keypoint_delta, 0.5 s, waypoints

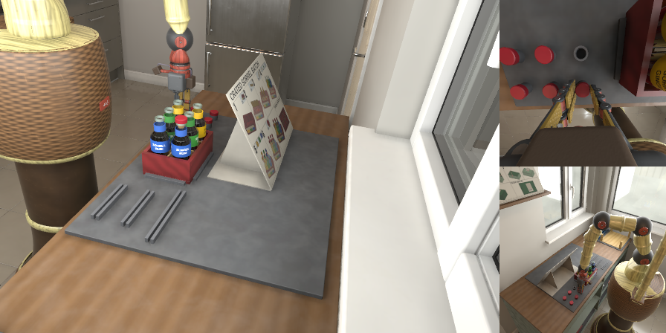R -183 596 1212, 1 100 0, -23 0 -97, 31. Base. Camera 649, 5 53 85, 100 -9 0

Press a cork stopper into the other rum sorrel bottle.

R495460490493500470507500530 B500500500
